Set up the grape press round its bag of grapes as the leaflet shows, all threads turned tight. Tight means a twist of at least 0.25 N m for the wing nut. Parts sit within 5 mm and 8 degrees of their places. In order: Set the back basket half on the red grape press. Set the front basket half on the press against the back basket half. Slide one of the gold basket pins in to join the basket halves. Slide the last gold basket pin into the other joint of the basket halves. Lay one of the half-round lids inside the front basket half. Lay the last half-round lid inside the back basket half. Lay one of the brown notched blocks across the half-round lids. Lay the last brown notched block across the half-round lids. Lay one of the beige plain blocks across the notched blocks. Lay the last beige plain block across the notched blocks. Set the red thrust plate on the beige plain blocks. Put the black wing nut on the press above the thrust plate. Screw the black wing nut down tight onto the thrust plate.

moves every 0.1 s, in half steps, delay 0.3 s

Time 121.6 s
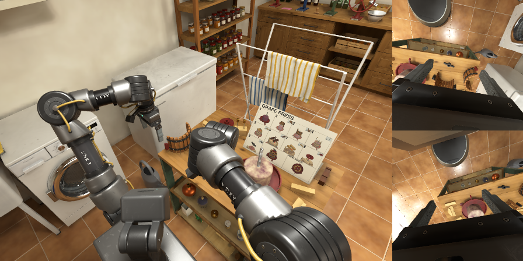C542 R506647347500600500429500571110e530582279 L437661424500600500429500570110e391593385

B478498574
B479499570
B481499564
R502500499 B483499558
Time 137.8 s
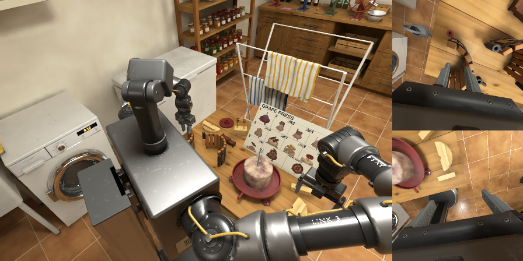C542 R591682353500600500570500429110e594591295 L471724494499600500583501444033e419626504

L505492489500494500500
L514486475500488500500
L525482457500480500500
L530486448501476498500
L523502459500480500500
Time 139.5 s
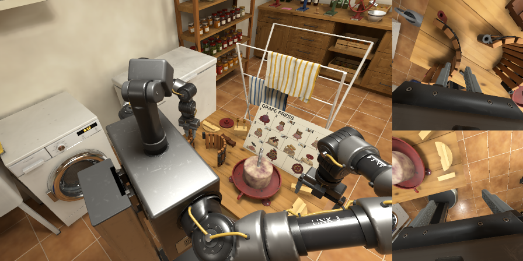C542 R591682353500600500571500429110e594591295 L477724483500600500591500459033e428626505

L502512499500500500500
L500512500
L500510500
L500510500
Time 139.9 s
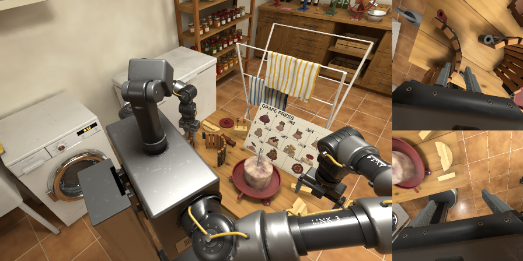C542 R591682353500600500571500429110e594591295 L477726483500600501592500460033e429628505

L500512500
L500512500
L500508500
hold
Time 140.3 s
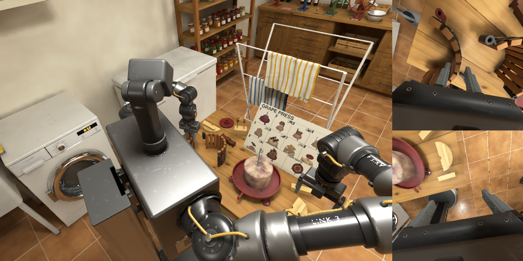C542 R591682353500600500571500429110e594591295 L477729483500600500592500460033e429629505

hold
L500500500500500500466
hold
hold
hold
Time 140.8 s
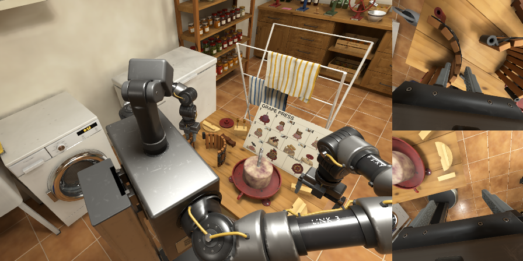C542 R591682353500600500571500429110e594591295 L477730483500600500592500460033e430630505

hold
hold
hold
L499490498
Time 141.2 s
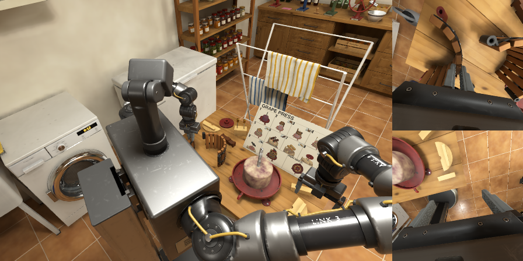C542 R591682353500600500571500429110e594591295 L477730483500600500592500460011e430630505

L499474498e496482501
L502446499e496468499
L505422497500498500500e492458498
L512398495502494501500
L521382492502492501500
L536380486500488500500e528424492
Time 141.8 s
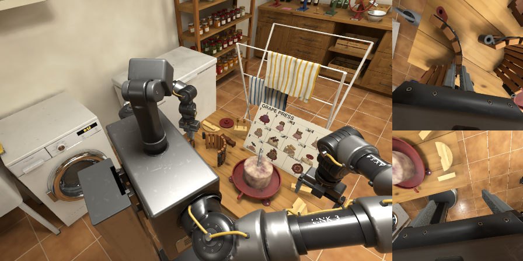C542 R591682353500600500571500429110e594591295 L477725483500600500592500460011e429626505

L550388480500480500500e543404488
R500500500 L566396474500474500500e564404482
L580410470501468502500e582412477
L594424464502464501500e598414467
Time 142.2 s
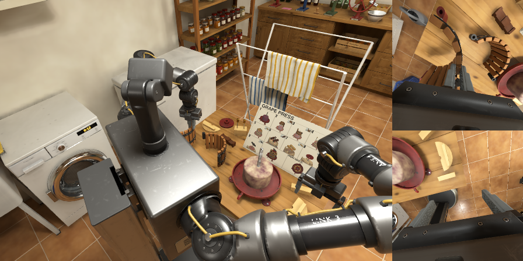C542 R591682353500600500571500429110e594591295 L481702481500600500594500466011e429614504

L604438460500460500500e603428462
L606446459500458500500e602446460
L606448459500460500500e599458457
L609448458500460500500e599462448
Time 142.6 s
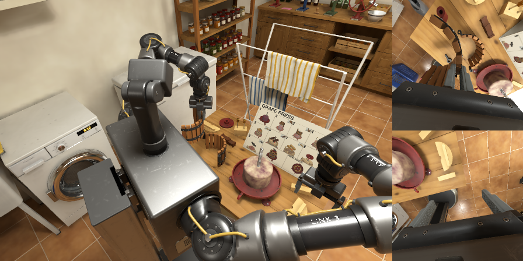C542 R591682353500600500571500429110e594591295 L500682474500600500600500492011e451592497

L609448456500458500500e594456438
R501500498 L609448456501458498500e590454429
L607448457502458499500e585462427
L606448459500458500500e585474425
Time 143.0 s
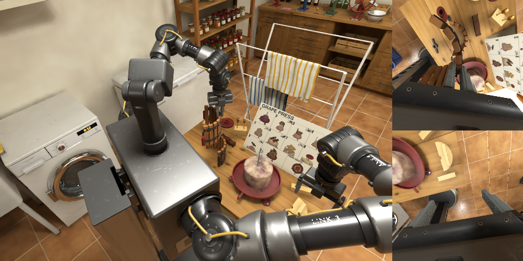C542 R591682353500600500571500429110e594591295 L520672467499600500598501519011e467585490

L604450458500458500500e582476416
L606450459501458498500e582476401
L604450458502460499500e579486396
L597456462501462498500e578500400
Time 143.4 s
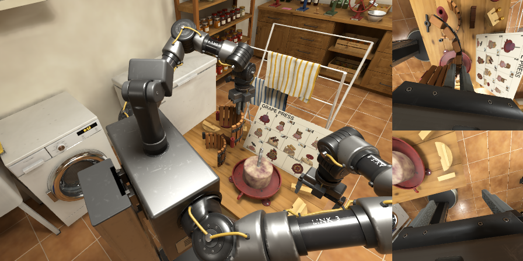C542 R591682353500600500571500429110e594591295 L543662457500600500587500549011e485578474

L588466466500466500500e576518402
L568500475500472500500
L551542482501480498500
L529582494501488498500
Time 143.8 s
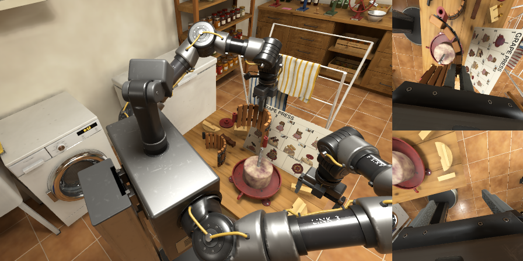C542 R591682353500600500571500429110e594591295 L566652449500600500569500573011e503575453

L511608499
L502620501
L498622501
L498618499
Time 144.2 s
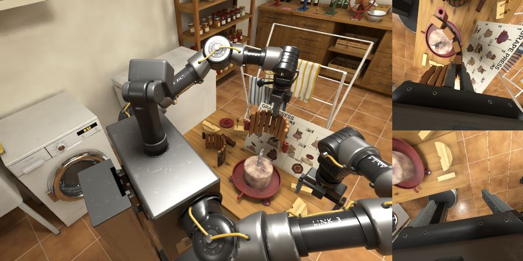C542 R592682352500600500571500429110e594591295 L577659444500600501556499583011e514584444

L498606499
L498580499e510548507
L496552499e508532502
L496524499e504516501
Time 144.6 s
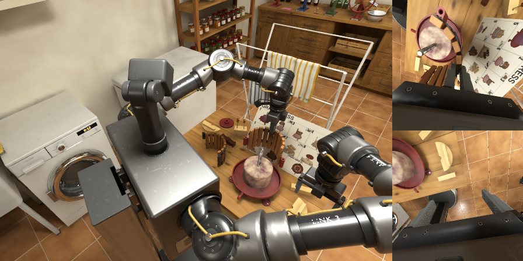C542 R591682353500600500571500429110e594591295 L578685445500600501556499583011e517600451

L496512499e502508501
hold
hold
hold
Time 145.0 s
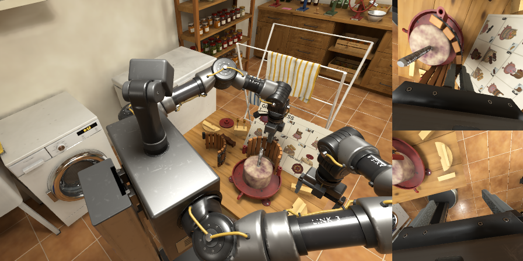C542 R592682353500600500571500429110e594591295 L578698444500600500556500583011e519608452

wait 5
L498500499
L495516496498498501500
L492532493498496501500
L490546491499496502500
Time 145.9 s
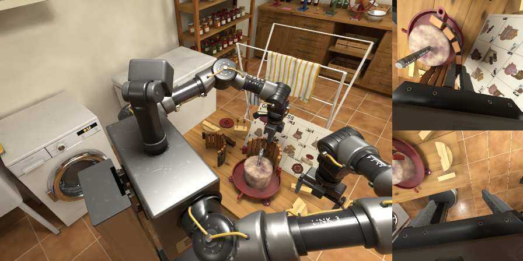C542 R591682353500600500571500429110e594591295 L578699444500600500556499583011e519608452

L489552488499496502500
L489550488499496502500
L490540491498496501500
L492530493
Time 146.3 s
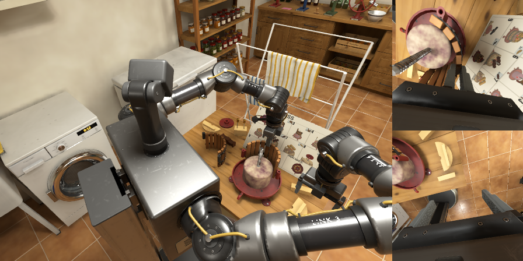C542 R591682353500600500571500429110e594591295 L576705443500600500555500584011e519613453

L493522496500498500500
L497514497
L499510498
hold
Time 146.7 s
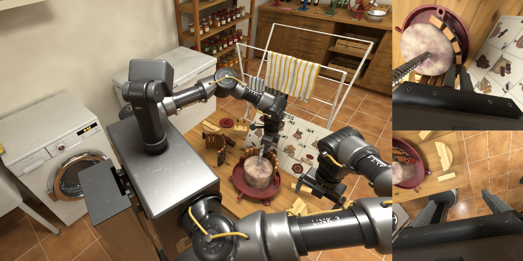C542 R592682353500600500571500429110e594591295 L575715442499600499552501585011e520619453

hold
hold
L500500500500500500523
hold
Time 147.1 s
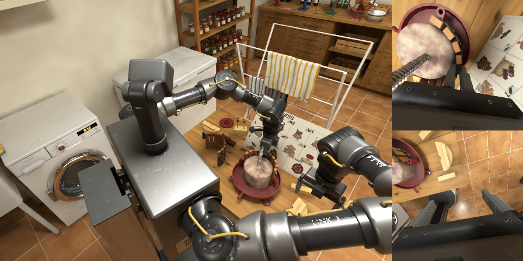C542 R591682353500600500571500429110e594591295 L574717441499600500552501585011e520621453

hold
hold
hold
hold
L498492499
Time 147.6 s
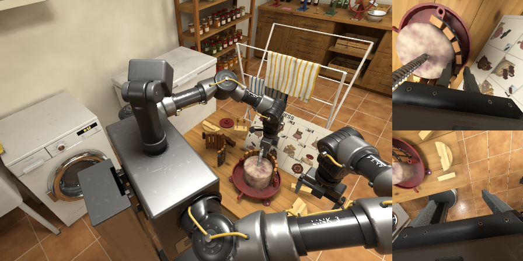C542 R591682353500600500571500429110e594591295 L574717441499600500552501585034e520621453

L498480499
L498460501
L496436501e492452506
L493414502e485430508
L490398505
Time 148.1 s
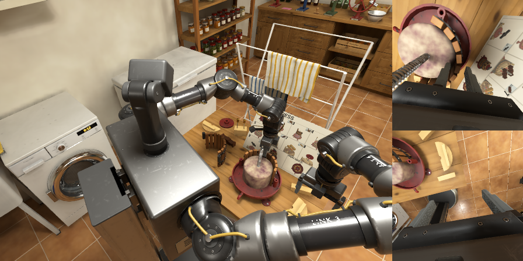C542 R591682353500600500571500429110e594591295 L574716441499600500552501585034e520620453

L488398505
L488406505
L491428503
L495450503
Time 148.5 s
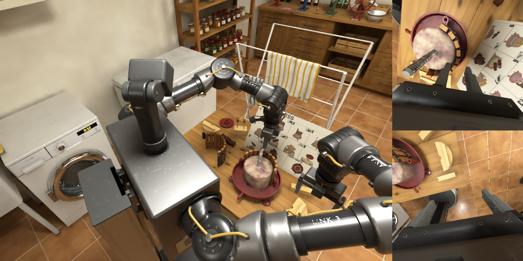C542 R591682353500600500571500429110e594591295 L573699442499600500552500585034e517607455

L498470501
hold
hold
hold
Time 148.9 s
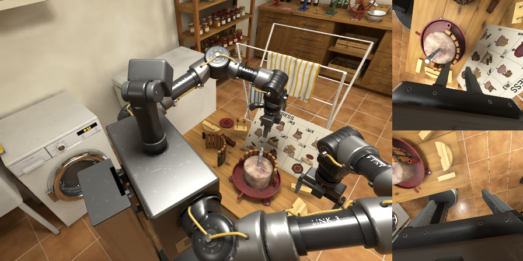C542 R591682353500600500571500429110e594591295 L571683442499600500552500586034e513597456

hold
L500498500
R500498500e496500499 Le497500497
Re494502498 Le497502497
Re493506496 Le495506496
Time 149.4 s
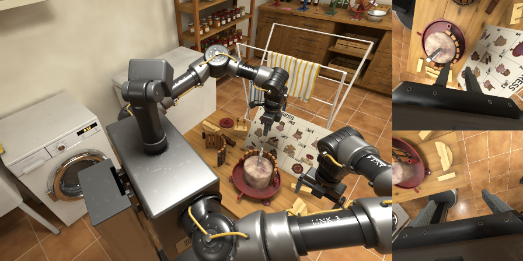C542 R591682353500600500571500429110e594591295 L571682443499600500552501585034e513596456

Re493508496 Le495508496
Re491510495 Le495510494
Re491512495 Le493510494
R500498500e489514495 Le494514492
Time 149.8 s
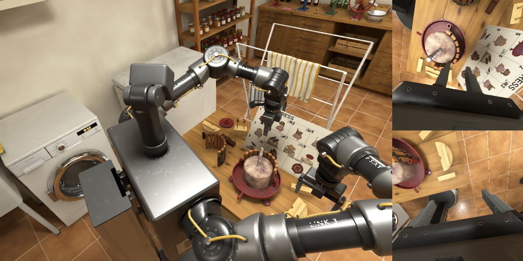C542 R591682353500600500571500429110e593592295 L571682443499600500552501585034e512597455

Re487516494 Le495516490
Re487518494 Le493516488
Re487518494 Le493516488
Re487518496 Le493518488
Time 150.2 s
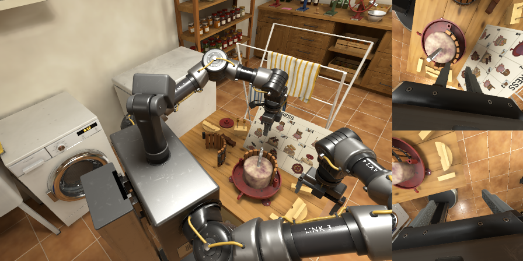C542 R592682353500600500571500429110e591594294 L571682442499600500552501585034e512599454

Re487518496 Le494518486
Re487518496 Le494518484
Re486518498 Le494518484
Re486518498 Le495520482
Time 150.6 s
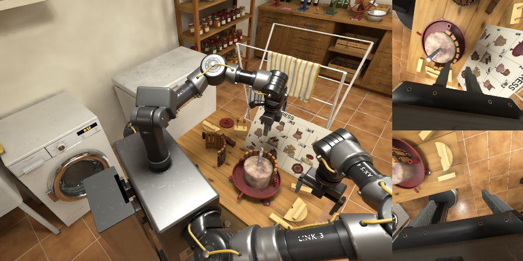C542 R591681353500600500571500429110e588598293 L571682442499600500552501586034e510603451

Re486520498 Le496520480
Re485520500 Le496522480
Re484518499 Le496520478
Re484518499 L498500499e497522476
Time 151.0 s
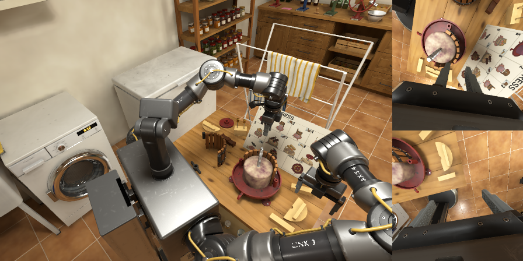C542 R591681353500600500571500429110e585602292 L571681442499600500552501585034e509607448

Re483520501 Le497524474
R498502499e485520502 Le500522473
Re489516501 Le501518477
Re491512502 L500502500e501514484
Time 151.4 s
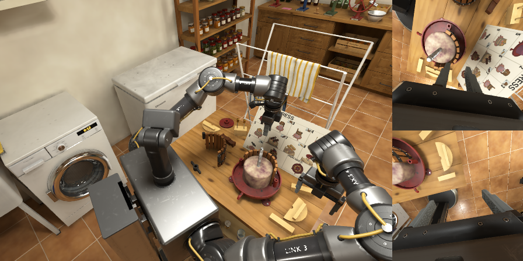C542 R591681353500600500571500429110e582606292 L571681443499600500552501585034e508611443

Le500510485
hold
R500502500
hold
